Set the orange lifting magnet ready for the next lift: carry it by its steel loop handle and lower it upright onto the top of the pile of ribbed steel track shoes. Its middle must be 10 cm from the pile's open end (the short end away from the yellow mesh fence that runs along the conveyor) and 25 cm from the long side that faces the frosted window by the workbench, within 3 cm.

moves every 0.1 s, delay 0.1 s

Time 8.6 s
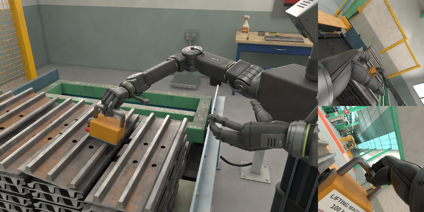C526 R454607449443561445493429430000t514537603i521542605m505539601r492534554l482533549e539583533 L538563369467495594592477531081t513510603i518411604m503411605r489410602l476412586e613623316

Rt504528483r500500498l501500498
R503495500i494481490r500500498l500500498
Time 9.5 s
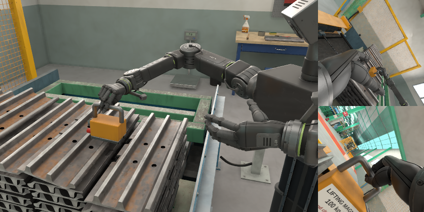C526 R453602449447562442491428431000t515533603i519540604m504536601r492534549l482534544e539578533 L537564370467495594592477531081t513510603i518411604m503411605r489410602l476412586e614623316

R549476480499496491500e509468498
R551489478499496491500e508475498
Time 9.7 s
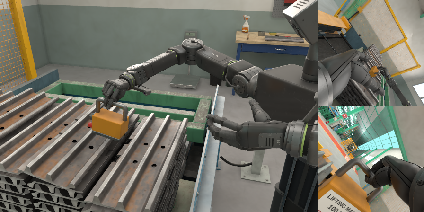C526 R459597445451564440490428431000t514532603i519540604m504536601r492534548l482534544e540573533 L538563369467495594592477531081t513510603i518411604m503411605r489410602l476412586e614623316

R549495478499496492500e506483498
R544498481499497494500r499501499l500501500e507487501
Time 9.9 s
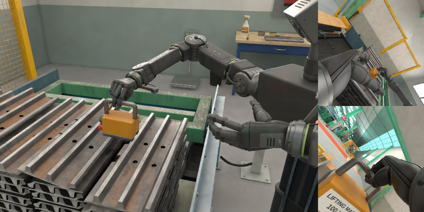C526 R467596441456566438488428432000t514532604i519539604m504536601r492534548l482535543e542570534 L538563369467495594592477531081t513510603i518411604m503411605r489410602l476412586e614623316

R538500484e505495502
R530500489e504500503
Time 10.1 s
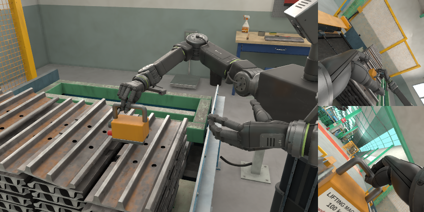C526 R474598437460567437486428433000t515532604i519539604m504536601r492535548l482535543e543570534 L538563369467495594592477531081t513510603i518411604m503411605r489410602l476412586e614623316

R523499493
R516495498
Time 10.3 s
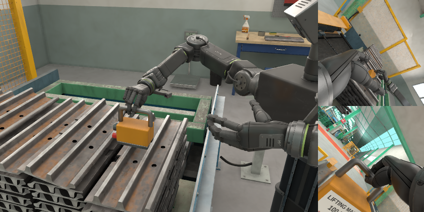C526 R479599434461567436485427433000t514532604i519539604m504536601r491535547l482535543e544572535 L538564369467495594592477531081t513510603i518411604m503411605r489410602l476412586e614623316

hold
hold
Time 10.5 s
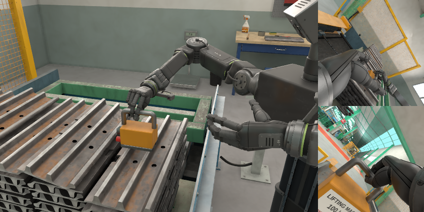C526 R481601433461566436486427433000t514532604i519539604m504536601r491535547l482535543e544574536 L538563370467495594592477531081t513510603i518411604m503411605r489410602l476412586e613623316

R507491503
hold
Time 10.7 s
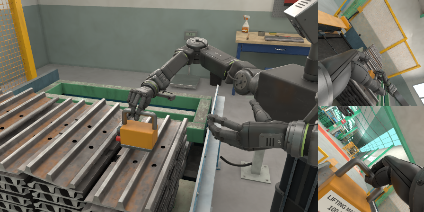C526 R481600433461566436486427433000t514532604i519539604m504536601r491535547l482535543e544574536 L538563369467495594592477531081t513510603i518411604m503411605r489410602l476412586e614623316

R508492503
R508495504
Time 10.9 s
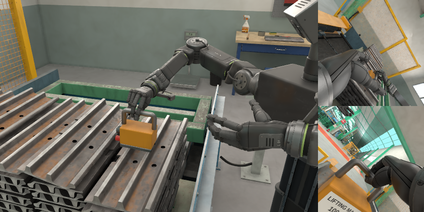C526 R481601433461566436486427433000t514532604i518539604m504536601r491535547l482535543e544574536 L538564369467495594592477531081t513510603i518411604m503411605r489410602l476412586e614623316

R509499505
R508501505502500499500
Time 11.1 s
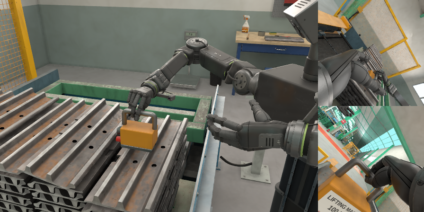C526 R481601433461566436486427433000t514532604i519539604m504536601r491535547l482535543e544574536 L538564369467495594592477531081t513510603i518411604m503411605r489410602l476412586e614623316

R507501504
R507501502
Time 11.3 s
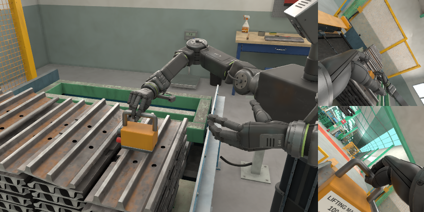C526 R482603433461566436486427433000t514532604i518539604m504536601r491535547l482535543e544575536 L538564369467495594592477531081t513510603i518411604m503411605r489410602l476412586e614623316

R507500501
hold
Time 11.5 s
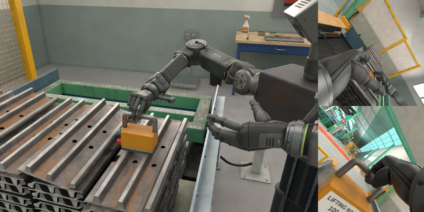C526 R481604433462567436486427433000t514532604i519539604m504536601r491535547l482535543e544576536 L538564369467495594592477531081t513510603i518411604m503411605r489410602l476412586e614623316

hold
hold
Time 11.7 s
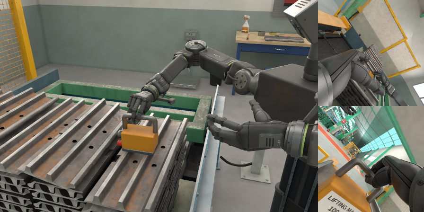C526 R481605433462567436486427433000t513532603i518539604m504536601r491535547l482535543e543577536 L538564369467495594592477531081t513510603i518411604m503411605r489410602l476412586e614623316

hold
R505502501501500500500t504532483i497486493m500494496r500501500
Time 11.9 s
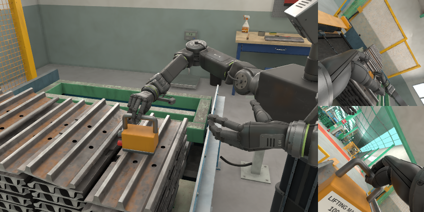C526 R482605433462567436486428432000t513532603i518539604m504536601r491535547l482535543e543577536 L538564369467495594592477531081t513510603i518411604m503411605r489410602l476412586e614623316

Rt501515494i499494497m500497498
Rt500499500i500499500m500501500r500499500
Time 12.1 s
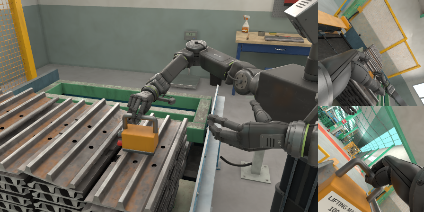C526 R482605433462567436486428433000t513533603i518540604m504536601r491535547l482535543e543577536 L538564369467495594592477531081t513510603i518411604m503411605r489410602l476412586e614623316

Rt500498500i500500499m500501500r500499500
Rt500497500i499500499m500502500
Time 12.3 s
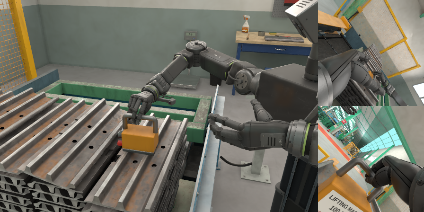C526 R482605433462567436486427433000t513533603i520541605m504537601r491536547l482535543e543578536 L538563370467495594592477531081t513510603i518411604m503411605r489410602l476412586e614623316

Rt500498500i500502500m500502500
Rt500497500i500504500m500504500
